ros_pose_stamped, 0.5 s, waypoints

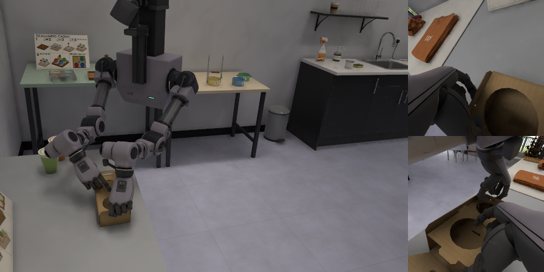R 564 97 74, -39 21 -90, 57 82 -6, 54, tips 14 2 125, 25 98 124, 5 44 74, -11 40 66, -27 37 60. L 659 237 59, -24 1 -97, -95 -22 23, 14, tips 16 -25 108, 22 -64 108, 5 -44 74, -11 -40 66, -27 -37 60. Base. Camera 1541 803 855, -87 -27 -42, -33 94 9
right_pose: {position: {x: 0.5643, y: 0.0966, z: 0.0744}, orientation: {x: -0.300, y: -0.926, z: -0.041, w: 0.225}}
right_gripper: {position: 0.0540}
right_thumb: {thumb_x: 0.0145, thumb_y: 0.0018, thumb_z: 0.1245}
right_index: {index_x: 0.0252, index_y: 0.0979, index_z: 0.1243}
right_middle: {middle_x: 0.0050, middle_y: 0.0437, middle_z: 0.0745}
right_ring: {ring_x: -0.0113, ring_y: 0.0403, ring_z: 0.0660}
right_little: {little_x: -0.0270, little_y: 0.0375, little_z: 0.0596}
left_pose: {position: {x: 0.6588, y: 0.2365, z: 0.0591}, orientation: {x: 0.774, y: -0.622, z: -0.096, w: 0.071}}
left_gripper: {position: 0.0142}
left_thumb: {thumb_x: 0.0158, thumb_y: -0.0246, thumb_z: 0.1080}
left_index: {index_x: 0.0225, index_y: -0.0636, index_z: 0.1076}
left_middle: {middle_x: 0.0050, middle_y: -0.0439, middle_z: 0.0743}
left_ring: {ring_x: -0.0113, ring_y: -0.0398, ring_z: 0.0663}
left_little: {little_x: -0.0270, little_y: -0.0375, little_z: 0.0598}
base: {forward: 0.0000, left: 0.0000, turn_left: 0.000}

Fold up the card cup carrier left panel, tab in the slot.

right_pose: {position: {x: 0.5636, y: 0.0969, z: 0.0748}, orientation: {x: -0.303, y: -0.925, z: -0.046, w: 0.223}}
right_gripper: {position: 0.0585}
right_thumb: {thumb_x: 0.0154, thumb_y: 0.0023, thumb_z: 0.1247}
right_index: {index_x: 0.0262, index_y: 0.1070, index_z: 0.1215}
right_middle: {middle_x: 0.0050, middle_y: 0.0437, middle_z: 0.0746}
right_ring: {ring_x: -0.0114, ring_y: 0.0404, ring_z: 0.0665}
right_little: {little_x: -0.0271, little_y: 0.0375, little_z: 0.0597}
left_pose: {position: {x: 0.6562, y: 0.2326, z: 0.0537}, orientation: {x: 0.770, y: -0.626, z: -0.099, w: 0.073}}
left_gripper: {position: 0.0217}
left_thumb: {thumb_x: 0.0158, thumb_y: -0.0196, thumb_z: 0.1080}
left_index: {index_x: 0.0235, index_y: -0.0737, index_z: 0.1111}
left_middle: {middle_x: 0.0050, middle_y: -0.0434, middle_z: 0.0744}
left_ring: {ring_x: -0.0113, ring_y: -0.0402, ring_z: 0.0661}
left_little: {little_x: -0.0270, little_y: -0.0374, little_z: 0.0601}
base: {forward: -0.0002, left: 0.0001, turn_left: 0.000}
